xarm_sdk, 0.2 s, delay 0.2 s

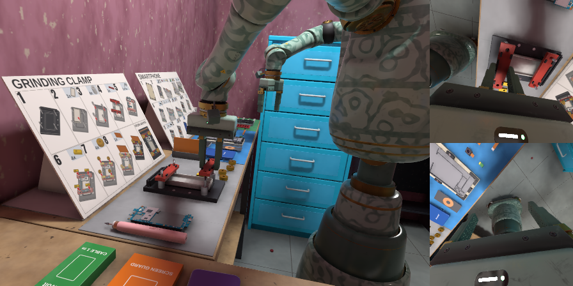R 446 -44 149, 0 0 -100, 0 -100 0, 110. L 247 486 75, 0 0 -100, 84 54 0, 25. Base. Camera -208 950 310, 67 -70 -27, -71 -70 7
right.set_servo_cartesian([445.7, -43.7, 149.3, 180.0, 0.1, 0.0])
right.set_gripper_position(850)
left.set_servo_cartesian([247.4, 486.4, 75.3, -179.9, 0.1, 122.4])
left.set_gripper_position(195)
base.move(0.0, 0.0, 0.0)

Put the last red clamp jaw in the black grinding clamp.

right.set_servo_cartesian([445.7, -43.8, 149.3, 180.0, 0.0, 0.0])
left.set_servo_cartesian([247.9, 483.5, 67.9, -179.9, 0.1, 122.8])
left.set_gripper_position(134)
